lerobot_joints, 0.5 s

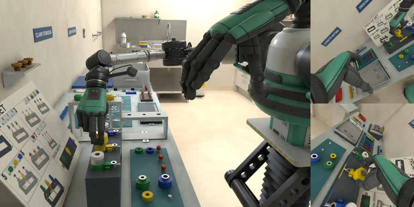R joints 84 26 -82 68 109 -65 -49, 553 -20 158, 0 0 -100, 9 100 0, 36, tips 15 22 124, 23 73 125, 6 73 125, -10 40 65, -22 39 59. L joints 90 90 -45 138 95 -95 48, 324 276 378, 0 0 -100, -100 0 0, 96, tips 15 12 123, 21 -106 124, 4 -106 125, -13 -107 122, -28 -104 102. Torso joints 343. Base. Camera 476 653 483, -11 -94 -32, -99 11 2
{"right_j1.pos": 84.0, "right_j2.pos": 25.9, "right_j3.pos": -82.3, "right_j4.pos": 68.1, "right_j5.pos": 109.0, "right_j6.pos": -65.0, "right_j7.pos": -49.3, "right_grip.pos": 38, "right_thumb_x.pos": 15.3, "right_thumb_y.pos": 22.3, "right_thumb_z.pos": 124.0, "right_index_x.pos": 23.4, "right_index_y.pos": 73.2, "right_index_z.pos": 124.9, "right_middle_x.pos": 6.0, "right_middle_y.pos": 73.5, "right_middle_z.pos": 124.6, "right_ring_x.pos": -9.6, "right_ring_y.pos": 40.2, "right_ring_z.pos": 65.4, "right_little_x.pos": -21.5, "right_little_y.pos": 39.2, "right_little_z.pos": 59.3, "left_j1.pos": 90.4, "left_j2.pos": 89.7, "left_j3.pos": -44.9, "left_j4.pos": 137.5, "left_j5.pos": 94.8, "left_j6.pos": -94.5, "left_j7.pos": 48.0, "left_grip.pos": 100, "left_thumb_x.pos": 15.1, "left_thumb_y.pos": 12.0, "left_thumb_z.pos": 123.1, "left_index_x.pos": 21.1, "left_index_y.pos": -105.7, "left_index_z.pos": 124.2, "left_middle_x.pos": 4.0, "left_middle_y.pos": -106.2, "left_middle_z.pos": 125.3, "left_ring_x.pos": -12.5, "left_ring_y.pos": -106.9, "left_ring_z.pos": 121.5, "left_little_x.pos": -28.1, "left_little_y.pos": -104.4, "left_little_z.pos": 102.2, "t1.pos": 343.2, "forward.pos": 0.0, "left.pos": 0.0, "turn_left.pos": 0.0}

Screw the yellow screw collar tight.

{"right_j1.pos": 92.7, "right_j2.pos": 33.2, "right_j3.pos": -95.9, "right_j4.pos": 90.7, "right_j5.pos": 76.3, "right_j6.pos": -49.9, "right_j7.pos": 23.8, "right_grip.pos": 19, "right_thumb_x.pos": 16.8, "right_thumb_y.pos": 44.7, "right_thumb_z.pos": 117.5, "right_index_x.pos": 22.6, "right_index_y.pos": 60.4, "right_index_z.pos": 122.2, "right_middle_x.pos": 5.7, "right_middle_y.pos": 61.5, "right_middle_z.pos": 121.3, "right_ring_x.pos": -9.5, "right_ring_y.pos": 40.1, "right_ring_z.pos": 59.7, "right_little_x.pos": -20.0, "right_little_y.pos": 39.2, "right_little_z.pos": 54.5, "left_j1.pos": 90.3, "left_j2.pos": 89.8, "left_j3.pos": -44.9, "left_j4.pos": 137.5, "left_j5.pos": 94.7, "left_j6.pos": -94.4, "left_j7.pos": 48.0, "left_grip.pos": 100, "left_thumb_x.pos": 15.1, "left_thumb_y.pos": 12.0, "left_thumb_z.pos": 123.1, "left_index_x.pos": 21.1, "left_index_y.pos": -105.6, "left_index_z.pos": 124.2, "left_middle_x.pos": 4.0, "left_middle_y.pos": -106.2, "left_middle_z.pos": 125.3, "left_ring_x.pos": -12.6, "left_ring_y.pos": -106.9, "left_ring_z.pos": 121.5, "left_little_x.pos": -28.1, "left_little_y.pos": -104.4, "left_little_z.pos": 102.2, "t1.pos": 343.5, "forward.pos": 0.0, "left.pos": 0.1, "turn_left.pos": 0.0}
